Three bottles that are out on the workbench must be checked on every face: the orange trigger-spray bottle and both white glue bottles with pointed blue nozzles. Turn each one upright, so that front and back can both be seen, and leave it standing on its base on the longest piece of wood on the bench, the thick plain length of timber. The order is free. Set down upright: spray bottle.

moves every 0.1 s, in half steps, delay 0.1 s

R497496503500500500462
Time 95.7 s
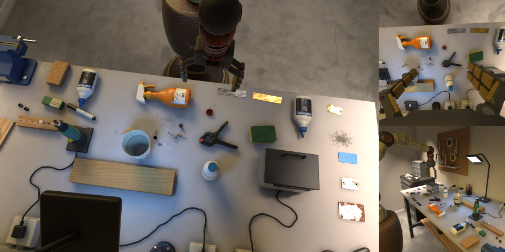C570 R514669346500600499599500486132e511579449

R486502506503500500500
R465510510506498503500
R439520516510496504500
R421526520516496504500
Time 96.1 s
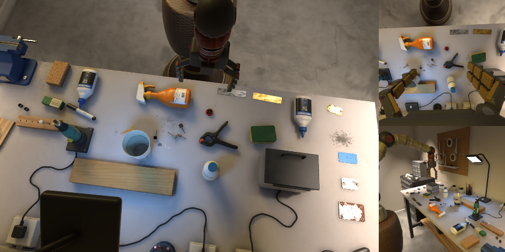C570 R509671347498600502599502488130e510579449

R407532523517498503500
R400534524517500503500
R397534527517502503500
R395536526517502503500
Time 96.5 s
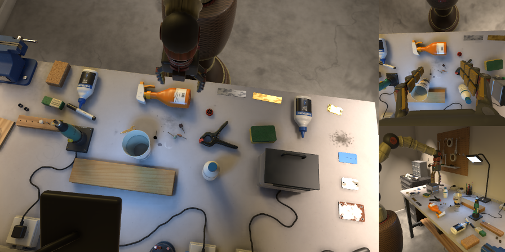C570 R490679352497599515599505489098e505582443

R397536524517502503500
R397536524516502501500
R397534524514504500500
R395534526514504500500
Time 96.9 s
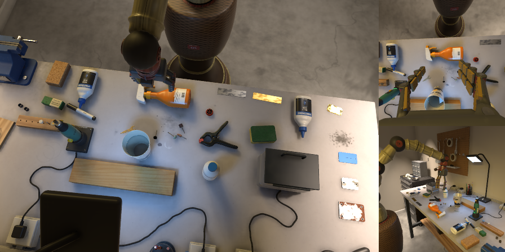C570 R468687356497596526599506488094e496587436

R397534524513504499500
R397536524513504499500
R397534524513502499500
R400534524510502499500
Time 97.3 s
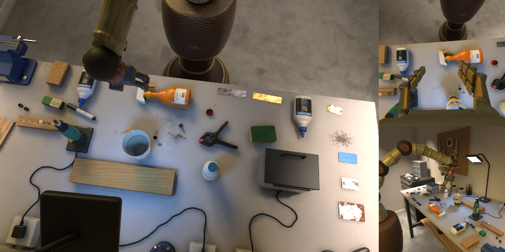C570 R446695361500593536599505485094e484595429

R400534524508502497500
R400534524508502497500
R400534522507502499500
R400534522507500499500
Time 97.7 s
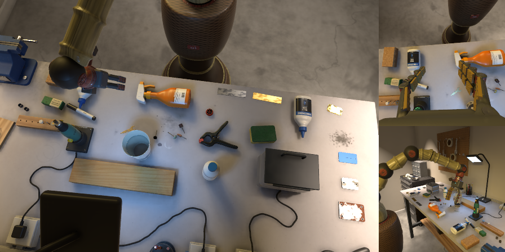C570 R424703366504591542599503484094e471604424

R401534523506500497500
R403536524504500499500
R405536524504498499500
R411534522506498497500
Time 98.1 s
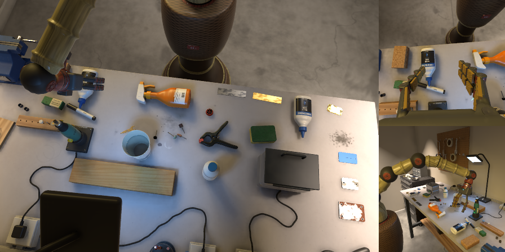C570 R402711370507588546599501484094e458616421

R428532519506498497500
R448530516
R472520514501498501500
R492504509501498501500
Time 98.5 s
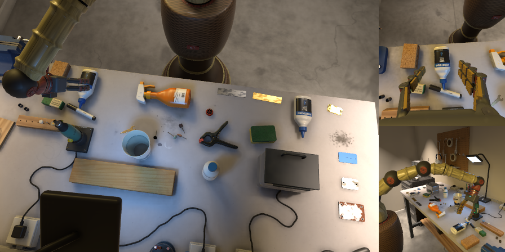C570 R387718374509587549599499484094e447629418

hold
hold
hold
hold
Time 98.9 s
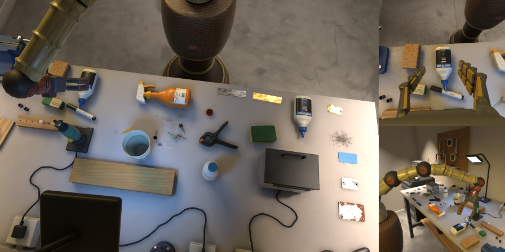C570 R387719374508586550599500485094e446630418

hold
R504494504
hold
R506494503
hold
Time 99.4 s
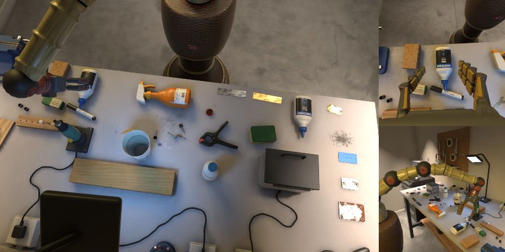C570 R387718375508586550599500485094e446630418

hold
R509510508
R513526516
R513542518
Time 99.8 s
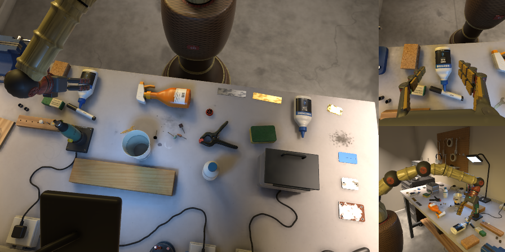C570 R388720375508586550599500485094e447630419

R510548518500500503500
R506546517
R506540514500500500500
R504534513
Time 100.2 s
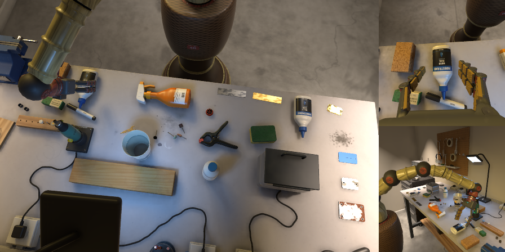C570 R389731378507586550599501485094e447630419

R504528513500500500463
R504522510
R504514507
R503506506
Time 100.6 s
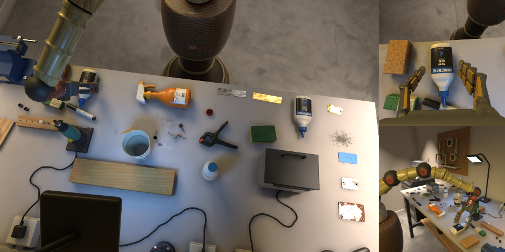C570 R389737380507586550599500485094e446633419

hold
hold
hold
hold
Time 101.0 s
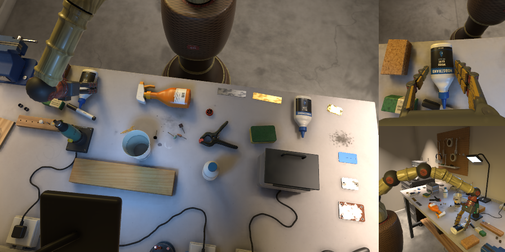C570 R389738381507586550599500485070e446633419

hold
hold
hold
R501480501496500501500
R501462501493500501500
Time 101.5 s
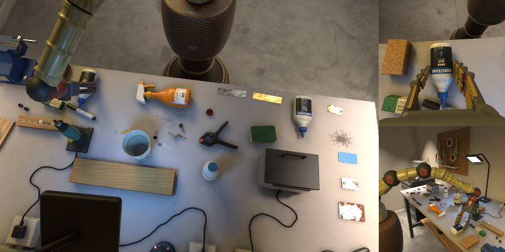C570 R389738380507586550599500485063e446633419

R503442500486500503500
R504436501482500501500
R503434500477500503500
R501444501477500503500
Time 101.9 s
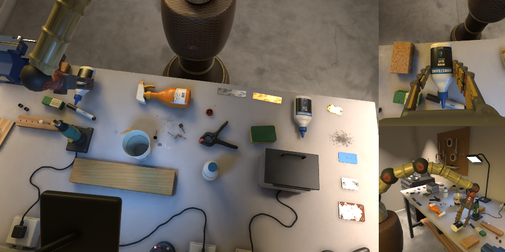C570 R389729380506591542599500485063e448622424

R501456499482500501500
R503466500487500501500
R503480500
hold
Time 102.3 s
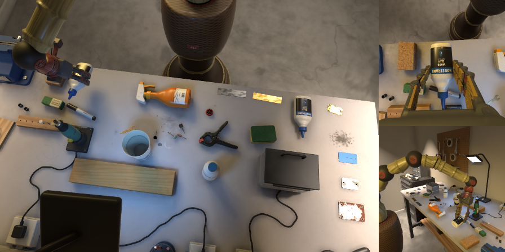C570 R389720380504596529599500485063e452612431

R501496501500500500500
hold
R504492501497500500500
R513482493492500503500
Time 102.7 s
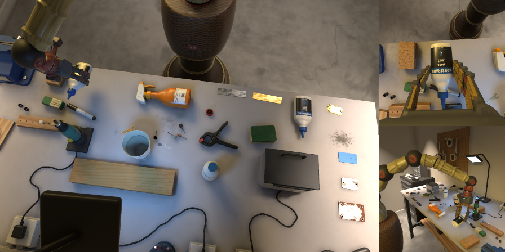C570 R389719380504596528599500485063e452611432

R521468482484500504500
R534456463475498503500
R545450449469496503500
R555446433465496502500
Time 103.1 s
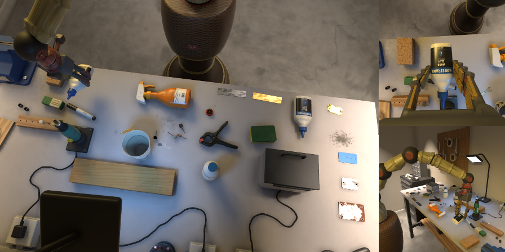C570 R393715375502599517599501486063e456605436

R561446419462496502500
R559450409462496502500
R558458405462494502500
R552468399460494500500
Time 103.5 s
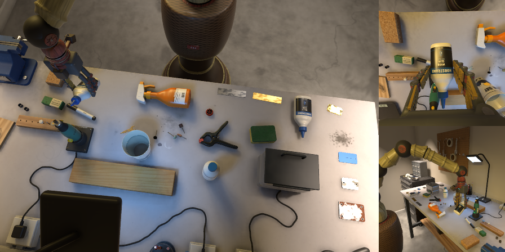C570 R405705359499600491599500489063e466596441

R545474395459494502500
R535484394459494502500
R528492392459494502500
R521502394459496502500
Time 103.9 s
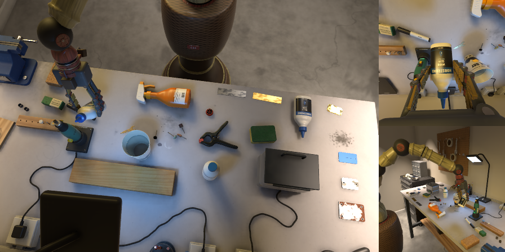C570 R414700337499593463600498494063e471594440

R514506392459496502500
R508512398459494502500
R502514404459494502500
R500516415462496502500
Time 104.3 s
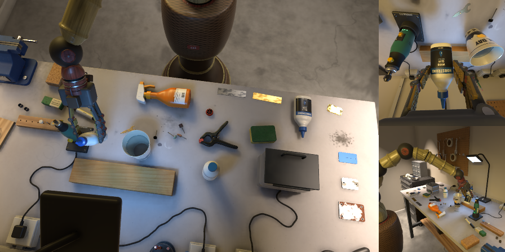C570 R417702314501579439600498499063e469601435

R500516426465496502500
R500516441467496502500
R500514455472498503500
R498516467476498501500
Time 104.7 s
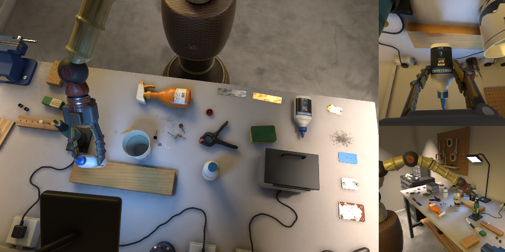C570 R417707297503562421600499502063e466615429

R500522477482498501500
R500528489487498501500
R503530497
R503526503
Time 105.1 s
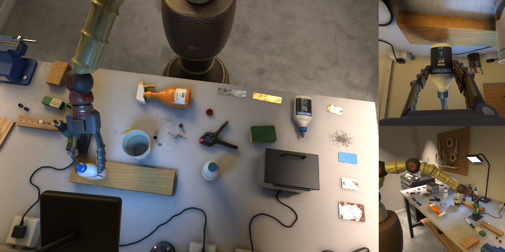C570 R416712291503551414600500504063e465626428

R503516503
R503506503
hold
hold
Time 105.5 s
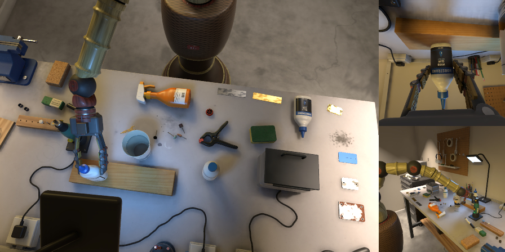C570 R416717291503550413600501504063e465629427

R503498503
R503500503500500500531
hold
hold
hold
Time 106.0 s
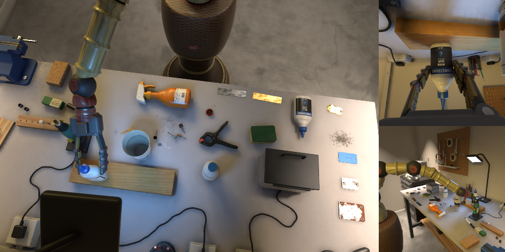C570 R416717291503550413600501504063e464629427

hold
hold
hold
hold
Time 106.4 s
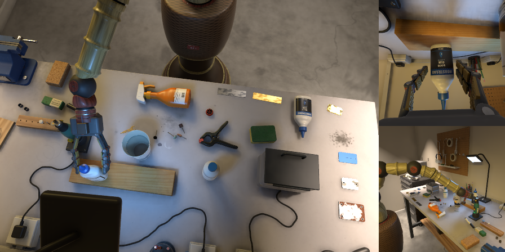C570 R416717291503550414600500504085e464630427

hold
hold
R501478516
R502458533
